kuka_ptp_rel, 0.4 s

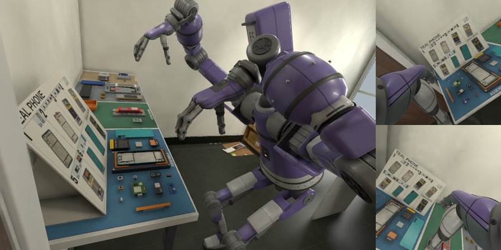R joints 158 47 -74 90 -93 103 -137, 527 -215 330, 0 0 -100, 100 0 0, 96, tips 15 -12 123, 21 106 124, 4 106 125, -13 107 122. L joints 151 54 -73 122 89 -100 67, 456 163 230, 0 0 -100, -100 0 0, 96, tips 15 12 123, 21 -106 124, 4 -106 125, -13 -107 122. Torso joints 290. Base. Camera 657 550 442, -35 -84 -42, -94 31 17

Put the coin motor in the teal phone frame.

R: PTP_REL {A1 0.05, A2 0.03, A3 0.03, A4 0.09, A5 0.03, A6 0.05, A7 0.07}
L: PTP_REL {A1 0.04, A2 0.05, A3 0.04, A4 0.08, A5 0.06, A6 -0.03, A7 0.04}
SET_base({forward 31.1, left -37.1, turn_left 1.88})
